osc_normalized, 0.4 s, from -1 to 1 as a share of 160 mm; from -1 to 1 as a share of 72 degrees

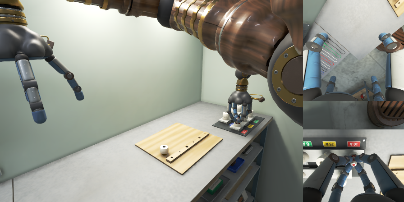R 447 -507 78, 0 0 -100, 70 71 0, 15, tips 0 -18 178, 19 0 178, 1 17 178, -17 0 177. L 578 452 391, 0 0 -100, 0 -100 0, 195, tips 0 110 179, 110 0 179, 0 -110 179, -110 0 179. Base. Camera 95 468 501, 74 -61 -30, -65 -76 -5

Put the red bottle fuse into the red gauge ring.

[-0.003, 0.000, -0.035, 0.000, 0.000, 0.000, 1.00, 0.000, 0.000, 0.000, 0.000, 0.000, 0.000, 0.000, 0.000, 0.000, 0.000, 0.000, 0.000, 0.000, 0.000, 0.000, 0.000, 0.000, 0.000, -1.00, 0.000, 0.000, 0.000, 0.000, 0.000, 0.000, 0.000, 0.000, 0.000, 0.000, 0.000, 0.000, 0.000, 0.000, 0.000]
